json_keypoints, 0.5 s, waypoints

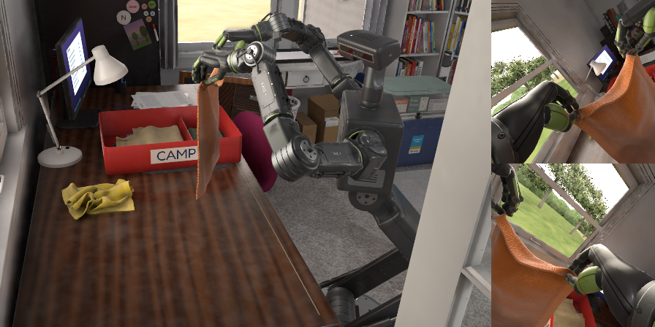R 509 -79 492, 51 16 -85, 81 26 53, 1, tips 19 42 122, 21 60 125, 4 57 125, -13 54 122, -27 55 109. L 513 150 494, 47 -26 -85, -74 41 -53, 0, tips 15 -43 121, 21 -59 125, 4 -58 124, -12 -54 122, -28 -56 109. Base. Camera 236 1546 956, 9 -89 -45, -99 -13 5
{"right": {"points": [447.9, -98.1, 594.1, 500.0, -81.8, 486.7, 517.2, -76.1, 498.0], "thumb": [18.9, 42.2, 122.2], "index": [21.1, 60.0, 125.5], "middle": [4.3, 57.2, 124.8], "ring": [-12.7, 53.6, 121.6], "little": [-27.1, 55.4, 108.9]}, "left": {"points": [456.6, 180.4, 596.0, 505.0, 154.0, 489.0, 520.2, 145.7, 499.8], "thumb": [14.9, -43.3, 121.1], "index": [21.2, -59.0, 124.9], "middle": [3.6, -58.4, 124.3], "ring": [-12.1, -54.4, 121.8], "little": [-28.0, -56.4, 109.5]}, "base": [0.0, 0.0, 0.000]}

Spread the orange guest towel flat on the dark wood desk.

{"right": {"points": [447.6, -97.8, 594.1, 500.5, -81.6, 487.1, 516.7, -76.4, 497.8], "thumb": [17.1, 51.6, 118.3], "index": [20.6, 50.2, 122.1], "middle": [3.9, 54.8, 123.5], "ring": [-12.7, 53.5, 121.6], "little": [-27.9, 56.3, 108.9]}, "left": {"points": [456.6, 180.5, 596.0, 505.2, 154.0, 489.1, 520.1, 145.8, 499.8], "thumb": [17.0, -50.5, 118.4], "index": [20.6, -51.1, 121.9], "middle": [4.0, -56.3, 123.1], "ring": [-12.1, -54.3, 121.8], "little": [-27.9, -56.4, 109.5]}, "base": [-0.1, 0.8, -0.001]}
